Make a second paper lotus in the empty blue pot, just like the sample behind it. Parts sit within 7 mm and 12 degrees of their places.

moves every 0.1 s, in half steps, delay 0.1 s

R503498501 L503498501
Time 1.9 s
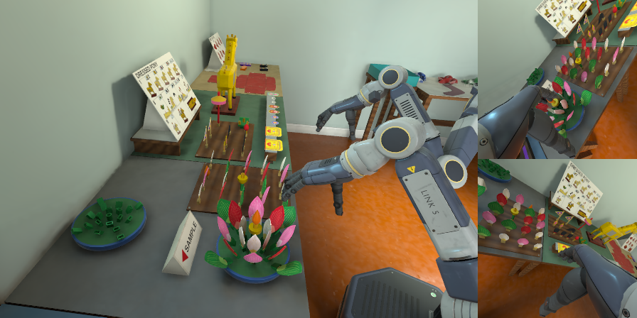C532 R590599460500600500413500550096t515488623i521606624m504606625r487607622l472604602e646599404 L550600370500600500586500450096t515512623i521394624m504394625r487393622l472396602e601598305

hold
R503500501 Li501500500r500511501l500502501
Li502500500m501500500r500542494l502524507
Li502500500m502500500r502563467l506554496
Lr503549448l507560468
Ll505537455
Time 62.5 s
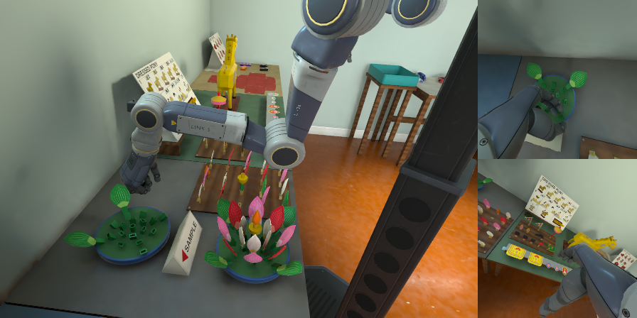C532 R597550529500600500405500532096t515488623i521606624m504606625r487607622l472604602e560481492 L452613402526588539580458542020t515471625i524436626m506436625r490460566l478461559e537574383

L597502568485518515500
L600502565485520515500
L603504561485520515500
L606504555486520516500
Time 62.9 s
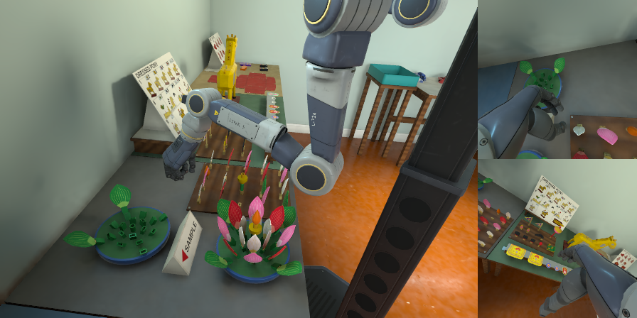C532 R598550528500600500405500532096t515488623i521606624m504606625r487607622l472604602e560481492 L474614416519595524590473534020t515471625i524436626m506436625r490460566l478461559e548575363

L609504548487522518500
L611506543488522520500
L614506539487522523500
L615506534487522523500
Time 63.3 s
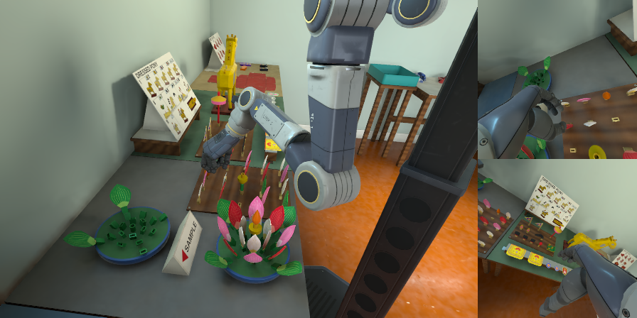C532 R597550529500600500405500532096t515488623i521606624m504606625r487607622l472604602e560481492 L498615425506599511598492520020t515471625i524436626m506436625r490460566l478461559e545573350

L615506529488524524500
L615508525490526528500
L611514522491528530500
L596526519491526525500
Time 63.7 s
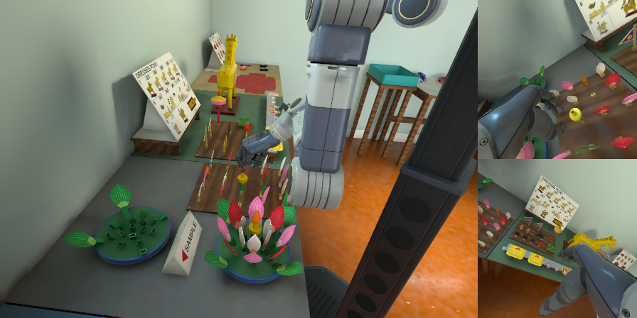C532 R597550529500600500405500532096t515488623i521606624m504606625r487607622l472604602e559481492 L523617431485599504599515500020t515471625i524436626m506436625r490460566l478461559e539574352

L566544513493518517500
L534556505498510508500
L507558501499504498500
L491556500499502494500
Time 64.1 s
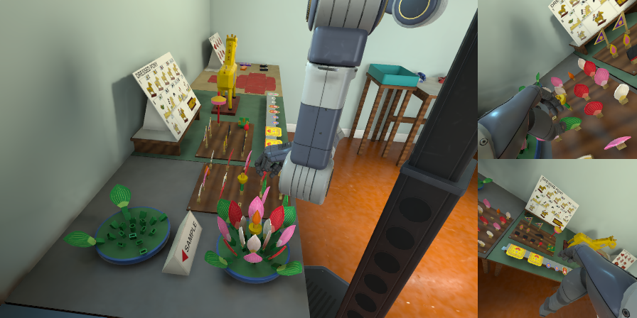C532 R598550529500600500405500532096t515488623i521606624m504606625r487607622l472604602e559481492 L531630433478598502597522490020t515471625i524436626m506436625r490460566l478461559e539575357

L488550499499500494500
L492538498500500496500
L495522498
L497512499
